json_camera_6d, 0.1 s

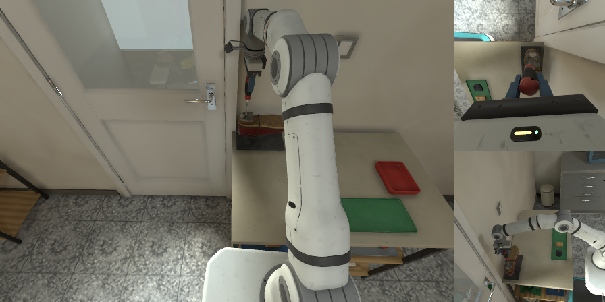R 89 -254 823, -2 61 79, -7 -79 61, 33. Base. Head 5 50. Camera 820, 0 -64 -77
{"arm": {"position": [0.089, -0.254, 0.823], "rotation": [-0.997, 0.047, -0.057, -0.072, -0.790, 0.609], "gripper": 0.033}, "base": [0.000, 0.000, 0.000], "head": [0.081, 0.880]}

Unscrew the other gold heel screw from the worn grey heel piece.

{"arm": {"position": [0.088, -0.252, 0.828], "rotation": [-0.804, 0.459, -0.377, -0.594, -0.637, 0.491], "gripper": 0.024}, "base": [0.000, 0.000, 0.000], "head": [0.082, 0.877]}
